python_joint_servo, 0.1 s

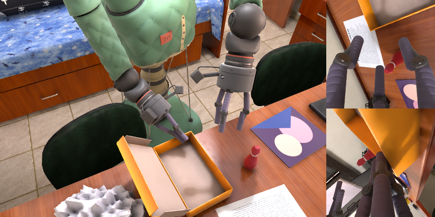R joints 36 27 46 92 138 50 -102, 570 -319 54, 87 16 -46, -45 -9 -89, 2. L joints -30 68 4 61 -5 27 107, 667 -270 174, 31 -45 -84, -91 13 -40, 54. Torso joints 251. Camera 872 -630 682, -52 41 -75, 65 76 -3
right.servo_j([0.631, 0.476, 0.803, 1.605, 2.408, 0.865, -1.777])
right.gripper.move(0.002)
left.servo_j([-0.519, 1.192, 0.068, 1.059, -0.080, 0.479, 1.865])
left.gripper.move(0.054)
torso.move(0.251)

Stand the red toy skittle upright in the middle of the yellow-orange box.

right.servo_j([0.632, 0.479, 0.804, 1.604, 2.408, 0.863, -1.779])
right.gripper.move(0.000)
left.servo_j([-0.497, 1.162, 0.099, 1.092, -0.357, 0.431, 1.906])
